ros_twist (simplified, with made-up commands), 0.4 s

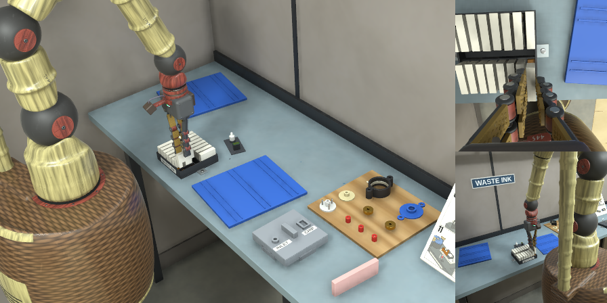R 385 -27 87, 0 1 -100, -20 -98 -1, 11. Base. Camera -620 -1279 1171, 56 60 -57, 68 -73 -9

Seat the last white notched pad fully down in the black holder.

twist: {linear: {x: 0.001, y: -0.001, z: -0.037}, angular: {x: 0.00, y: 0.00, z: 0.00}}
gripper: {position: 0.007}
cmd_vel: {linear: {x: 0.000, y: 0.000}, angular: {z: 0.000}}
